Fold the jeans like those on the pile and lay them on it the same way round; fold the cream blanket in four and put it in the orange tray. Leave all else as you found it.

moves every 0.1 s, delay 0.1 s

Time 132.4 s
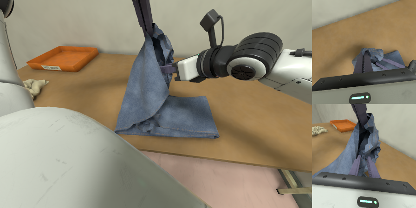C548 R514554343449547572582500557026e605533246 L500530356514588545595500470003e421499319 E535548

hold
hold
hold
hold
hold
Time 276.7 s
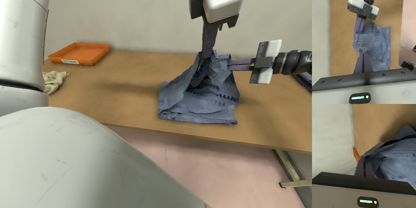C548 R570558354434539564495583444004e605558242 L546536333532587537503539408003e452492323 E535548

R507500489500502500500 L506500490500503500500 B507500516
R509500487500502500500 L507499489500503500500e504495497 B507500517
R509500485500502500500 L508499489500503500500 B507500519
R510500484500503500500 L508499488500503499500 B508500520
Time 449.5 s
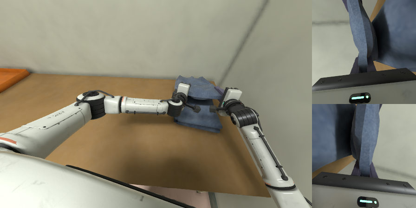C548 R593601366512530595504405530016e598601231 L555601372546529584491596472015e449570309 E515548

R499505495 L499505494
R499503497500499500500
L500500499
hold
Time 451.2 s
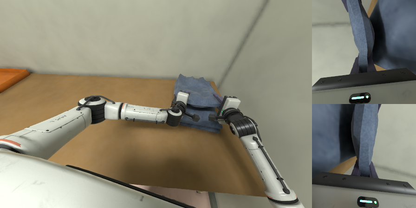C548 R592609358512533594505405532016e598604222 L554609364546532583491595469015e449575307 E515548

R498510489 L498510489499500500500
R498510489499500500500 L498510489499500500500
R498510489499500500500 L499510489499500500500
R498511489 L499511489499500500500
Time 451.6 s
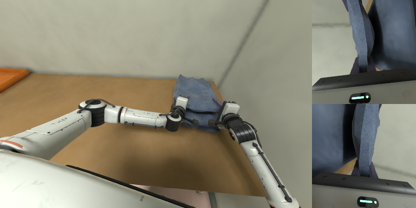C548 R592614354512534593505406534016e597605218 L553614360546533583490594467015e448578305 E515548

R498509490499499500500 L499510490499500500500
R498508491 L499508491
R498506493 L499507493499500500500
R499505494499500500500 L500505495
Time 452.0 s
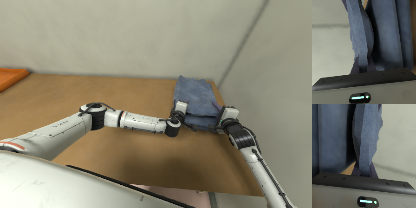C548 R591618350511535593505406535016e597606214 L552618356546534582490594467015e448580304 E515548

R499503497 L500502497
hold
hold
hold
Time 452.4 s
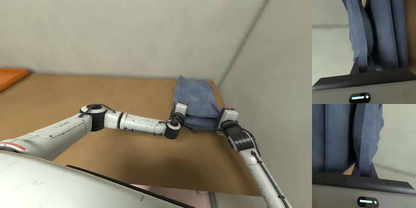C548 R591619349512535593505406535016e597606214 L552619355546534582490594467015e448581303 E515548

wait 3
R500498500500500500510 L500499499
R500495500500500500518 L500497499
R500493501 L500497499
R500494501499499500518
R500495501
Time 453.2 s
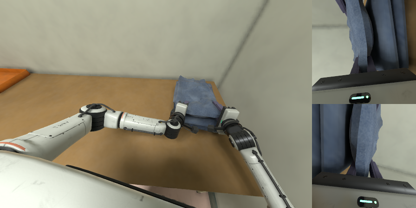C548 R591616350511535593504406535044e598605215 L552618355546534582490594466015e448581304 E515548

R500497500
hold
R500497500 L500499499
R499498496
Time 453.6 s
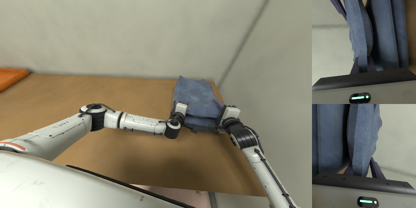C548 R591615350511536593505407536044e598605215 L552618355546534582490594466015e448581304 E515548

R499499490e497503491
R498499483e497503485
R497499479
R497499475
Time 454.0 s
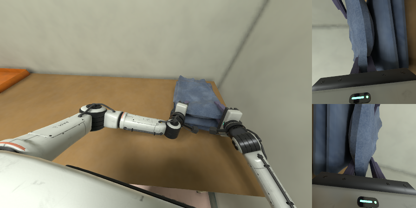C548 R590615344511536593505407536044e598606209 L552618355546534582490594466015e448580304 E515548

R497499473
R497499472
R497499472
R496499472
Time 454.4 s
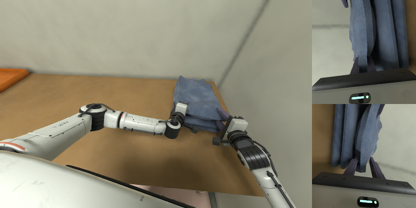C548 R589614333511536593505407535044e598605200 L552618355546534582490594466015e448580304 E515548

R496499473
R498499477
R498500482
R499500488
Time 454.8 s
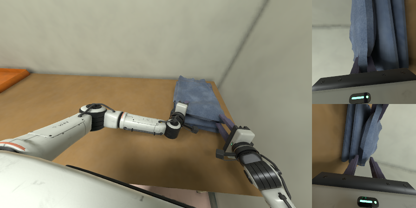C548 R588614321511536593505407535044e598602187 L552618355546534582490594466015e448580304 E515548

R499500493
R499500496
R500500499
R500500500
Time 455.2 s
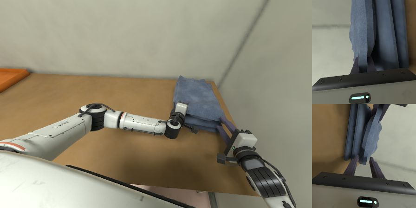C548 R587614319511536593504407535044e598602185 L552618355546534582490594466015e448580304 E515548

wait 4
R500501501
hold
hold
hold
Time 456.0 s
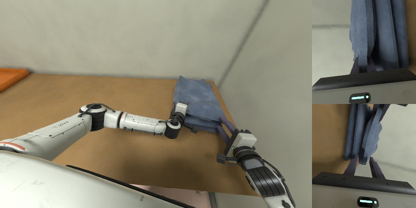C548 R587614320511536593505407535044e597602185 L552618355546534582490594466015e448580304 E515548

L500498501500500500510
L501495501500500500520
L501493502
L501494502499500500531e500494504
L500495502e500494504
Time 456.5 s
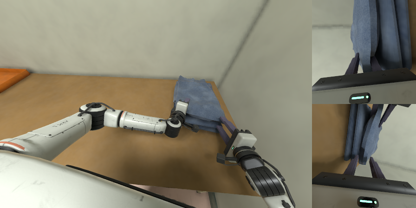C548 R587614320511536593505407535044e598602185 L553615356546534582490594466046e448579305 E515548

L500498501e500497502
L500497501
hold
L498499496
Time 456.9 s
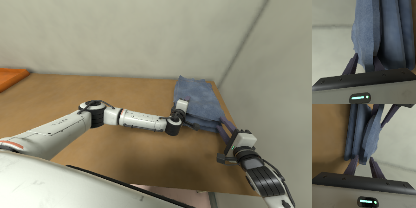C548 R587614320511536593505407535044e598602185 L553615356546535582490593466046e448578305 E515548

L496499491
L495499484
L493500480
L492500476
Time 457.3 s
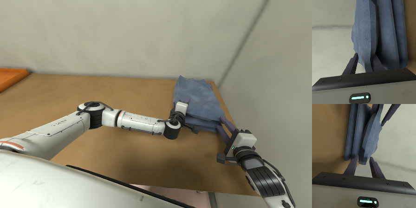C548 R587614320511536593505407535044e598602185 L550614350546535582490593466046e446580304 E515548

L492499474
L492499473e496505496
L491500473e497505496
L491499473e497506495
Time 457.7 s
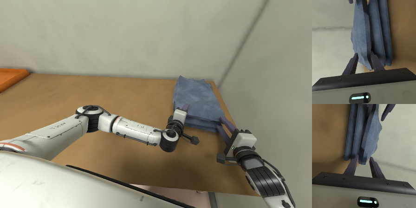C548 R587614320511536593504407535044e598602185 L547614338546535582490593466046e444582303 E515548

L491499473e497507495
L491500474e498507494
L492500476e499508494
L495499483e500506496
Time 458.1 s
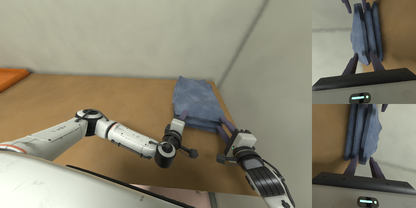C548 R587614320511536593505407535044e597602185 L543614327546535582490593466046e442585300 E515548

L497500490e501503498
L499500496
hold
hold
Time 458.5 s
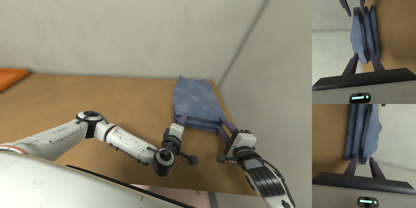C548 R587614320511536593505407535044e598602185 L542614324546535582490593466046e443586300 E515548

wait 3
L500501501
hold
L500501500
hold
hold
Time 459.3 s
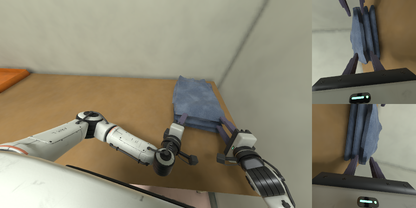C548 R587614320511536593505407535044e598602185 L542614324546535582490593466046e443586300 E515548

B499500500
B491500504
B476500511
B461499519
B451499523
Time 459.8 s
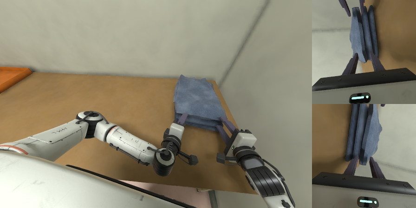C548 R587614319511536593505407536044e597602183 L542614324546535582490593465046e441586296 E515548

L499499499 B449499524
B454499522
B465499517
L501501501 B480500510
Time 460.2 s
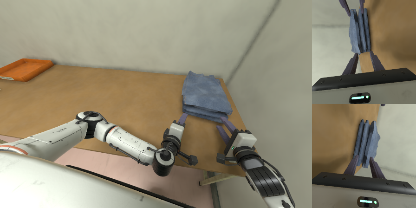C548 R587614320511536593504407535044e598602185 L542614324546535582490593466046e443586300 E515548

L501501502500500500500 B495500505
B501500506
B501500512
L500500499 B499500520
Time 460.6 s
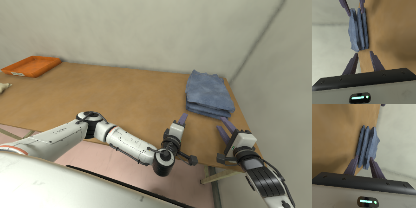C548 R587614319511536593505407536044e597602185 L542614324546535582490593466046e442586299 E515548

B498500527
B497500533
R499500500 L499500500 B497500540
B496500546
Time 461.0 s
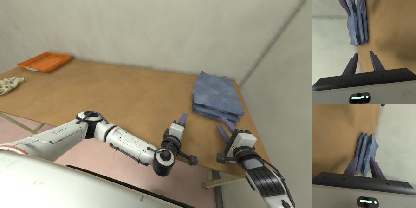C548 R587614320511536593505407535044e598602186 L542614324546535582490593466046e441586298 E515548

B496500551
B496500556
B496500562
R500500501 L500500501 B495499566
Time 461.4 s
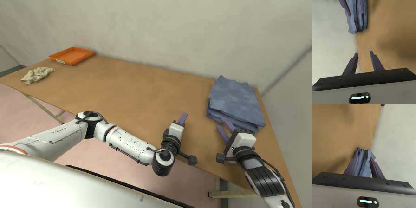C548 R587614320511536593505407535044e598602187 L542614324546535582490593466046e440586298 E515548

B495499570
B495500574
R499500500 B494500577
L499500500 B494500579
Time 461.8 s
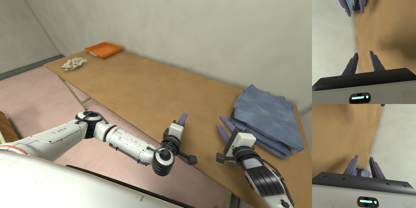C548 R587614320511536593505407535044e598602188 L542614325546535582490593466046e439586297 E515548

B494499581
L500500500500499500500 B494499583
B494500584
B494500584
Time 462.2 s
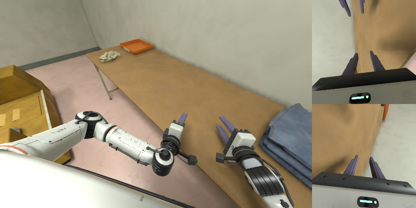C548 R587614320511536593505407535044e598602188 L542614325545535582490593466046e439586297 E515548

B494499584
B494499583
B495500582
B495500580
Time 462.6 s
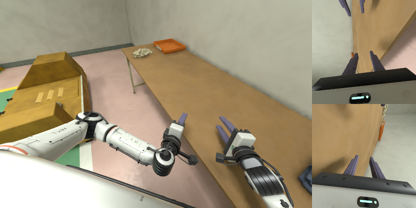C548 R587614320511536593505407535044e598602188 L542614325545535582490593466046e439586297 E515548

B495500577
B494499574
B495499570
B495500566
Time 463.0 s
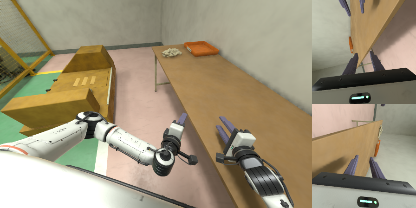C548 R587614320511536593505407535044e598602188 L542614325545535582490593466046e440586298 E515548

B496500562
L500500500 B496500558
R501500499 B496500552
B497500546
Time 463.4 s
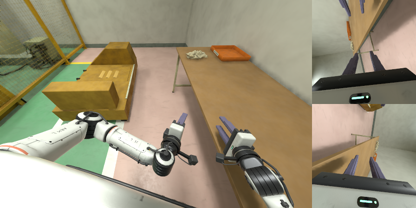C548 R587614320511536593505407535044e598602187 L542614325545535582490593466046e441586298 E515548

B497500540
L501500500 B498500534
B498500527
B498500521
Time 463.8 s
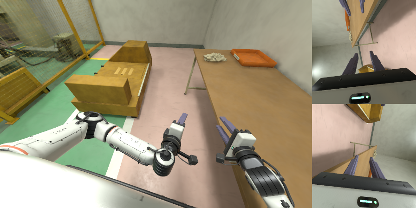C548 R587614320511536593505407535044e598602186 L542614324545535582490594466046e442586299 E515548

R501500500 B499500514
R501500499 L501500499500501500500 B500500507
B502500502
L500500500 B506500500
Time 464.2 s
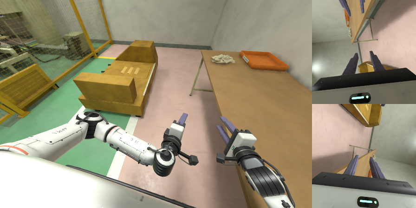C548 R587614320511536593505407536044e598602185 L542614324546535582490593466046e443586300 E515548

B511500499
B518500500
B524500500
B530500500
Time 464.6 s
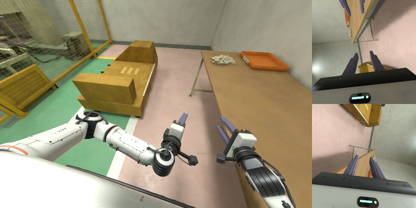C548 R587614320511536593505407535044e598602185 L542614324546535582490594466046e442586300 E515548

B535500500
B540500501
B545500501
B550500500
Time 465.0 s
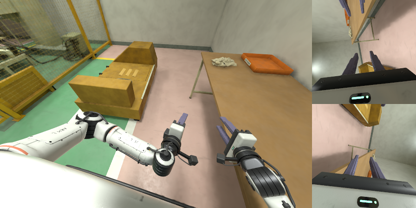C548 R587614320511536593505407535044e598602188 L542614324546535582490593466046e443586302 E515548

B554500500
B558500501
B561500501
B564500500
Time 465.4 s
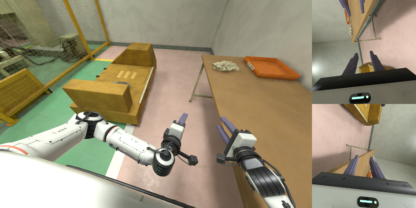C548 R587614320511536593505407535044e598602185 L542614324546535582490593466046e442586300 E515548

B567500500
B569500501
B571500501
B572500500
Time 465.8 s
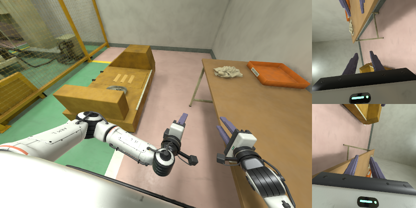C548 R587614320511536593505407536044e599602189 L542614324546535582490593466046e443586303 E515548

B573500500
B573500501
B573500501
B572500500
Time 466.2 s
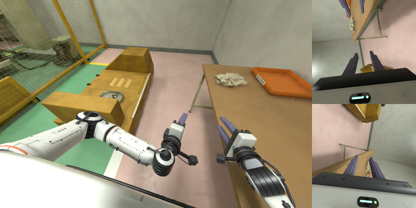C548 R587614320511536593505407536044e599602189 L542614324546535582490593466046e443586303 E515548

B571500500
B569500501
B567500501
L500500500 B565500500
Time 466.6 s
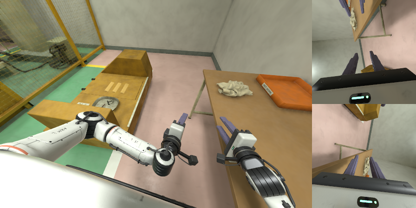C548 R587614319511536593505407536044e598602188 L542614324546535582490593466046e443586303 E515548

B562500500
B558500500
B554500501
B550500501
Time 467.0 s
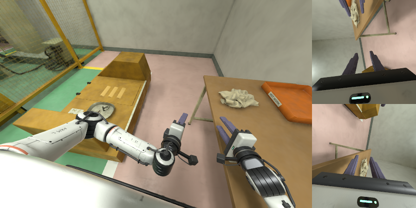C548 R587614319511536593505407536044e598602188 L542614324546535582490593466046e443586302 E515548

B545500500
B540500500
B535500500
B530500500
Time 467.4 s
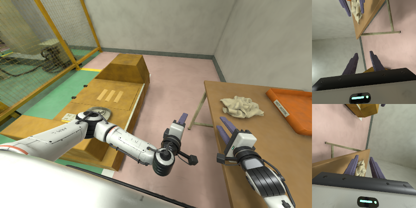C548 R587614320511536593505407536044e598602186 L542614324546535582490593466046e443586301 E515548

B525500500
B519500500
B512500500
B506500500
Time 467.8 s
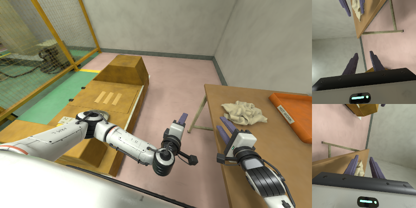C548 R587614319511536593505407536044e598602185 L542614324546535582490593466046e442586300 E515548

hold
hold
hold
hold
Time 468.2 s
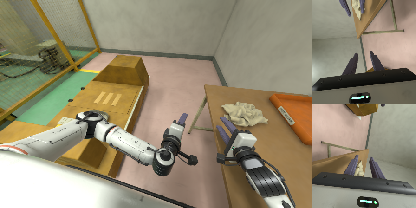C548 R587614320511536593505407535044e598602185 L542614324546535582490593466046e442586300 E515548

hold
Re508496502
Re522488505
Re531482508
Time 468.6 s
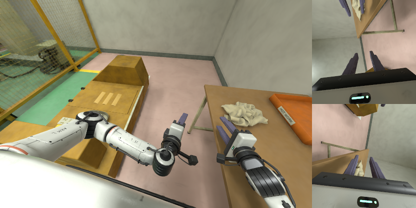C548 R587614320511536593505407535044e602600186 L542614324546535582490593466046e442586299 E515548

Re533480511
Re533478513
Re531477514
Re528476515
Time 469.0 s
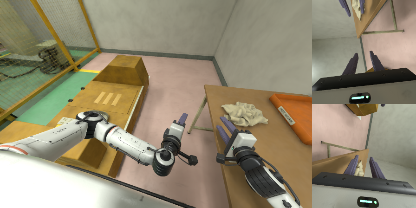C548 R587614320511536593505407535044e616590191 L542614324546535582490593466046e442586299 E515548

Re526476517
Re523476517
Re520477517
Re518478517
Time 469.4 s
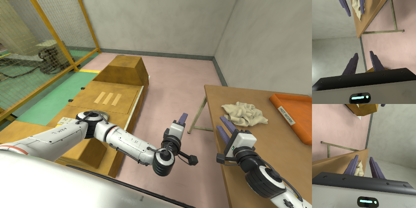C548 R587614320511536593505407535044e625581198 L542614324546535582490593466046e442586299 E515548

Re515479517
Re513480517
Re511481517
Re510482516
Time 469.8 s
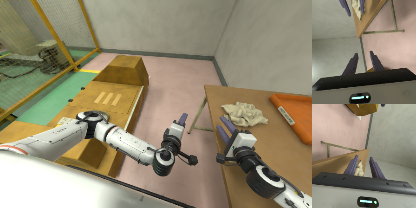C548 R587614320511536593505407535044e631572205 L542614324546535582490593466046e442586299 E515548

Re508483515
Re507483515
Re506484515
Re505484515
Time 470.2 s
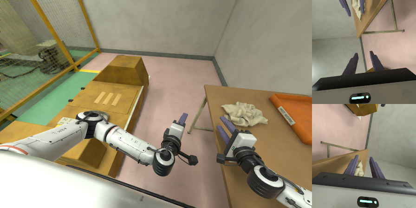C548 R587614320511535593505406535044e634565212 L542614324546535582490593466046e442586299 E515548

Re504485515
Re504484516
Re503484517
Re502484517
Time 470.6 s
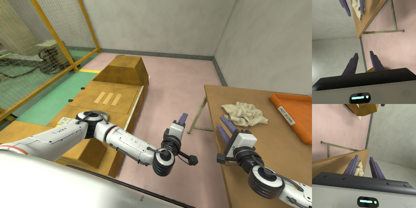C548 R587614320511535593505406535044e636558219 L542614324546535582490593466046e442586299 E515548

Re501484517
Re499485518
hold
hold
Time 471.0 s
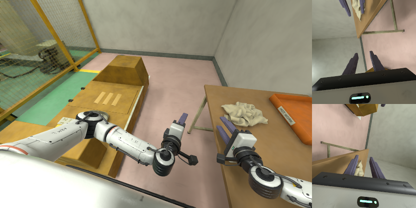C548 R587614320511535593505406535044e636552225 L542614324546535582490593466046e442586299 E515548

hold
hold
R494496499499502502500e499498507 L495497502499501501500
R488491499497505505500 L490494505498503503500
R482487498495507508500 L485490508497504504500
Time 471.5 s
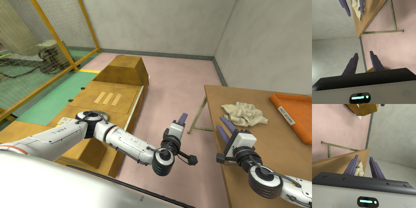C548 R585613319512537592508407536044e636552228 L541613325547536581488593465046e439584301 E515548

R479485497494509509500 L482489509495504504500
R478484497494510509500 L480488510495505505500
R477485498494510510500 L480489510495505505500
R476487498495510510500 L480489510495505505500
